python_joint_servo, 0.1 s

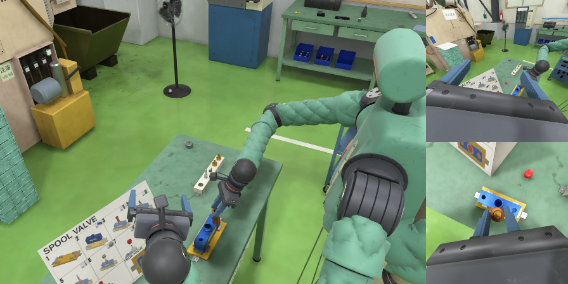R joints 57 27 -85 128 -145 85 61, 544 104 167, 39 28 -88, 58 -81 0, 30. L joints 3 46 41 131 -71 75 -37, 533 458 567, 59 -78 -19, -80 -54 -27, 110. Torso joints 826. Base. Camera 174 921 1169, 34 -72 -60, -90 -43 1
right.servo_j([0.995, 0.468, -1.484, 2.242, -2.534, 1.489, 1.063])
right.gripper.move(0.030)
left.servo_j([0.050, 0.804, 0.712, 2.284, -1.232, 1.308, -0.653])
left.gripper.move(0.110)
torso.move(0.826)
base.move(0.000, 0.000, 0.000)

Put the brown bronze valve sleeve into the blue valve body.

right.servo_j([0.997, 0.461, -1.481, 2.228, -2.530, 1.485, 1.058])
right.gripper.move(0.025)
